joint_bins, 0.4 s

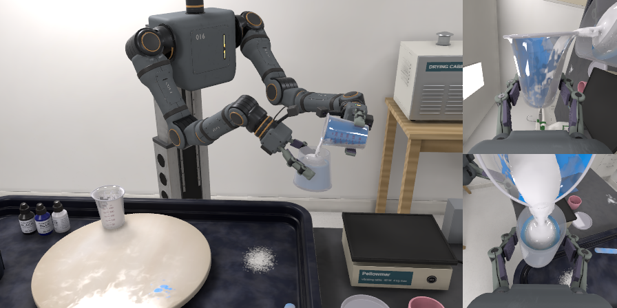R joints 26 -6 96 18 -71 -25, 690 -104 227, 74 37 -56, 45 -89 1, 77. L joints 47 -10 54 -109 47 -154, 771 -53 318, 61 -79 -1, -14 -10 -98, 64. Torso joints 841. Camera 1354 -897 748, -71 56 -43, 63 77 -3

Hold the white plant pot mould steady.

128 128 128 128 128 128 173 125 125 138 119 129 114 142 128
